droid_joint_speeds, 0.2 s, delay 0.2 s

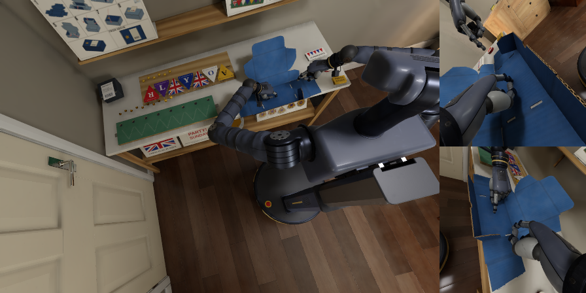R joints 69 55 -87 112 72 -48 9, 478 -148 854, -9 -1 -100, 64 77 -6, 0, tips 33 78 94, 29 110 121, 6 40 64, -10 38 59, -22 38 55. L joints 44 38 -65 92 79 -52 -51, 503 88 760, 13 -3 -99, -7 100 -4, 0, tips 32 -78 94, 29 -110 121, 6 -40 64, -10 -37 58, -22 -38 54. Torso joints 677. Base. Camera -86 407 1806, 33 2 -94, -24 -97 -10

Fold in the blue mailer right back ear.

[-0.06, 0.05, 0.11, -0.42, 0.23, 0.08, 0.20, 1.00, 0.000, 0.000, 0.000, 0.000, 0.000, 0.000, 0.000, 0.000, 0.000, 0.000, 0.000, 0.000, 0.000, 0.000, 0.000, 0.00, 0.00, 0.00, 0.00, 0.00, 0.00, 0.00, 1.00, 0.000, 0.000, 0.000, 0.000, 0.000, 0.000, 0.000, 0.000, 0.000, 0.000, 0.000, 0.000, 0.000, 0.000, 0.000, 0.000, 0.000, 0.000, 0.00]
